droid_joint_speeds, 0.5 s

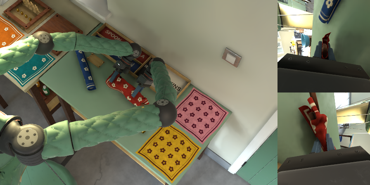R joints 85 51 -120 81 131 -95 -50, 663 -414 59, -76 29 -58, -55 21 81, 17. L joints 78 -17 -117 40 132 -111 -54, 692 -260 67, -77 28 -58, 54 -19 -82, 13. Torso joints 730. Base. Camera -161 -813 1809, 43 19 -88, 42 -91 0

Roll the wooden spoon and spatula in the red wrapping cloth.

[-0.04, 0.00, -0.02, 0.05, -0.05, 0.07, -0.01, 0.88, -0.05, 0.08, 0.01, 0.16, -0.03, 0.14, 0.10, 0.91, 0.002, 0.000, 0.000, 0.000]
